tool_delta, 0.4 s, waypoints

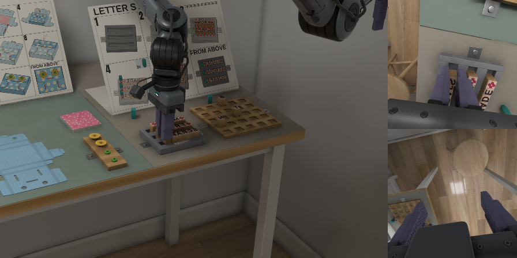R 494 477 1453, 0 100 0, 51 0 -86, 94. L -36 747 1406, -1 100 -1, -51 0 86, 15. Base. Camera 794, 2 46 89, 100 -5 0

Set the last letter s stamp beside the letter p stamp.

R500500500 L499500512500500500493 B500500500
